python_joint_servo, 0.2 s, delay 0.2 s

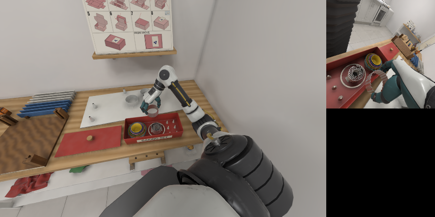R joints 26 38 111 81 -109 -49, 431 -277 126, 1 -1 -100, 12 99 -1, 66, tips 15 7 124, 24 88 126, 6 89 125, -10 42 56, -22 42 51. Torso joints 359. Base. Camera 67 -55 608, 51 -43 -75, -63 -78 2
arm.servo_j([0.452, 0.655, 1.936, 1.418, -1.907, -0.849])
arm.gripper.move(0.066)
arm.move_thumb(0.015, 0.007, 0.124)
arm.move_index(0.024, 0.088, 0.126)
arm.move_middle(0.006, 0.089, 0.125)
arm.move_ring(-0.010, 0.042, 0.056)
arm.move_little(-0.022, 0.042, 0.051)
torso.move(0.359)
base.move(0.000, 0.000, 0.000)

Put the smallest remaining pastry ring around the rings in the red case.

arm.servo_j([0.258, 0.783, 2.132, 1.548, -1.789, -0.848])
arm.gripper.move(0.051)
arm.move_thumb(0.016, 0.025, 0.123)
arm.move_index(0.023, 0.079, 0.126)
arm.move_middle(0.006, 0.078, 0.124)
arm.move_little(-0.021, 0.041, 0.052)
